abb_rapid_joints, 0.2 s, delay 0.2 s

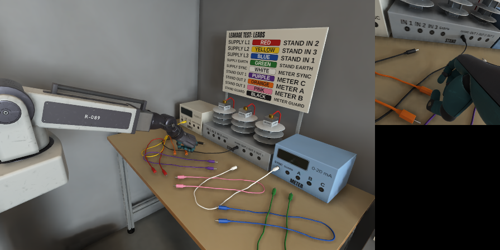R joints 8 70 44 -3 -31 41, 671 -67 40, 20 33 -92, 77 -63 -6, 3, tips 18 32 104, 18 63 104, 7 36 87, -8 31 78, -18 32 70. Torso joints 702. Base. Camera -21 -692 557, 69 62 -38, 67 -74 1
MoveAbsJ [8.5,70.4,44.0,-2.9,-31.4,41.1], vmax, fine, tool0;
g_MoveTo 3.1;
Set_thumb [17.7,31.6,103.5];
Set_index [18.4,63.3,104.4];
Set_middle [6.6,36.1,86.7];
Set_ring [-8.5,31.3,78.3];
Set_little [-18.2,32.0,70.3];
Set_torso [701.7];
Set_base [0.0,0.0,0.0];

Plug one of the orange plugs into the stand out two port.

MoveAbsJ [6.8,66.0,70.6,-5.7,-27.1,45.1], vmax, fine, tool0;
g_MoveTo 2.9;
Set_thumb [17.8,31.6,103.5];
Set_index [18.3,62.7,104.2];
Set_middle [6.5,36.1,86.8];
Set_ring [-8.5,31.2,78.0];
Set_little [-18.0,32.2,70.8];
